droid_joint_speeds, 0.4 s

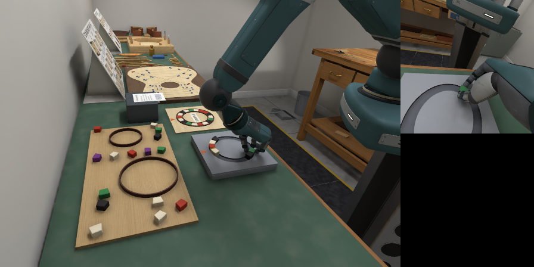R joints -31 49 99 74 -146, 385 158 40, 3 -37 -93, -100 -8 -1, 7, tips 15 31 125, 15 61 126, 7 45 65. Torso joints 681. Base. Camera 376 767 429, 23 -83 -51, -95 -31 6

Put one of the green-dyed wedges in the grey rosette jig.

[-0.01, 0.01, -0.02, 0.02, 0.01, 0.83, 0.000, -0.018, 0.001, -0.003, 0.018, 0.001, 0.000, -0.001, 0.012, 0.000, 0.000, 0.000, 0.000]
